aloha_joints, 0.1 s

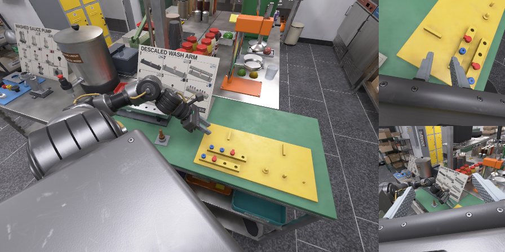R joints 111 38 -55 143 -40 -11 -47, 325 12 581, 20 97 -10, 97 -19 15, 110. L joints -3 60 5 124 -61 -13 -111, 452 358 98, 55 -48 -69, -66 -76 0, 32. Torso joints 818. Base. Head 50 49. Camera 101 60 631, 42 50 -75, 76 -64 0
[-0.051, 1.043, 0.081, 2.162, -1.066, -0.223, -1.938, 0.29, 1.934, 0.667, -0.953, 2.500, -0.705, -0.195, -0.819, 1.00, 0.818, 0.000, 0.000, 0.000, 0.870, 0.852]

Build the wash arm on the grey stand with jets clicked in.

[0.082, 0.948, -0.085, 2.192, -1.096, -0.323, -1.937, 0.29, 1.932, 0.668, -0.953, 2.500, -0.704, -0.194, -0.820, 1.00, 0.818, 0.000, 0.000, -0.001, 0.869, 0.851]
